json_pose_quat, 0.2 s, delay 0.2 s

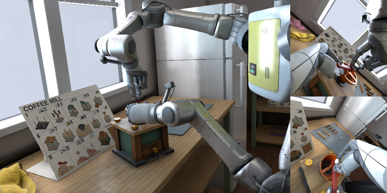R 551 -157 244, 0 0 -100, -40 -92 0, 9, tips 16 34 134, 17 69 135, 7 48 68, -11 46 60. L 547 -77 215, 5 -97 -24, -100 -5 0, 9, tips 16 -33 135, 16 -69 136, 7 -47 80, -11 -43 71. Base. Camera 514 845 473, 0 -97 -23, -100 2 -8
{"right": {"position": [0.551, -0.157, 0.244], "rotation": [0.001, 0.979, -0.202, 0.002], "gripper": 0.009, "thumb": [0.016, 0.034, 0.134], "index": [0.017, 0.069, 0.135], "middle": [0.007, 0.048, 0.068], "ring": [-0.011, 0.046, 0.060]}, "left": {"position": [0.547, -0.077, 0.215], "rotation": [0.424, 0.571, -0.542, 0.447], "gripper": 0.009, "thumb": [0.016, -0.033, 0.135], "index": [0.016, -0.069, 0.136], "middle": [0.007, -0.047, 0.080], "ring": [-0.011, -0.043, 0.071]}, "base": [0.000, 0.000, 0.000]}

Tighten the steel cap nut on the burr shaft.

{"right": {"position": [0.550, -0.158, 0.245], "rotation": [0.001, 0.773, -0.634, -0.001], "gripper": 0.000, "thumb": [0.017, 0.047, 0.130], "index": [0.019, 0.057, 0.131], "middle": [0.007, 0.047, 0.069], "ring": [-0.011, 0.045, 0.061]}, "left": {"position": [0.546, -0.078, 0.215], "rotation": [0.424, 0.571, -0.543, 0.446], "gripper": 0.008, "index": [0.016, -0.068, 0.135]}}
